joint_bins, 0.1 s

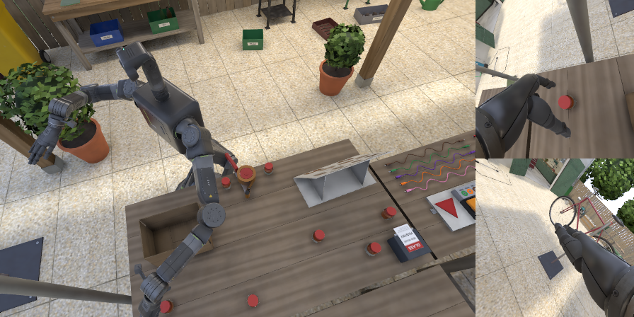R joints 53 61 -30 124 55 -82 39, 469 -269 364, 24 3 -97, 96 13 24, 30, tips 55 104 74, 27 145 96, 5 153 102, -17 142 101, -40 124 85. L joints 54 53 -39 58 65 -72 -6, 549 506 160, -22 -1 -98, -98 2 22, 96, tips 15 12 123, 23 -101 126, 7 -106 125, -10 -40 66, -21 -39 60. Torso joints 378. Base. Camera 325 814 1281, -36 -40 -84, -68 73 -5

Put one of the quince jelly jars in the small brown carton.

128 128 128 128 128 128 128 81 128 128 128 128 128 128 128 128 128 128 128 128 128 128 128 131 125 128 118 127 129 122 255 128 128 128 128 128 128 128 128 128 128 128 128 128 128 128 128 128 128 128
